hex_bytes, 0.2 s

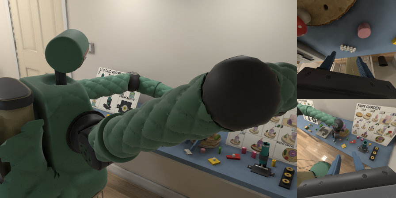R 434 407 933, -8 69 71, 99 0 12, 35. L 235 750 1264, -55 82 -16, 28 0 -96, 64. Base. Camera 795, 1 36 93, 100 -2 0

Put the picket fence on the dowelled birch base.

800800800800800800AEE8468028638008008006A7800800800
